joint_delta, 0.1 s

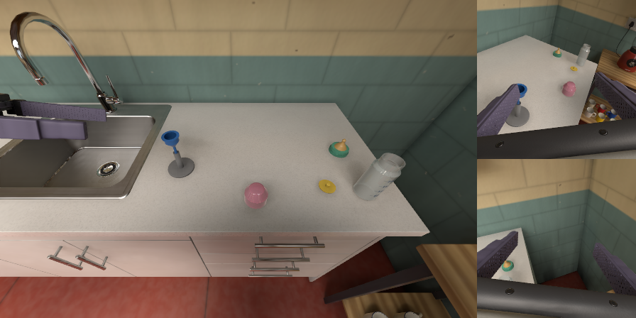R joints 101 122 -31 124 -80 87 33, 267 -528 431, 87 -29 -40, -38 -91 -17, 128. L joints 16 53 25 113 -60 88 -14, 404 259 261, 32 -89 -32, -83 -43 36, 128. Torso joints 378. Base. Camera 151 1 437, 69 1 -73, 1 -100 0

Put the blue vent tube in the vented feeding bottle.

R499499503501500501502500 L498499504501500500500500 B516499450
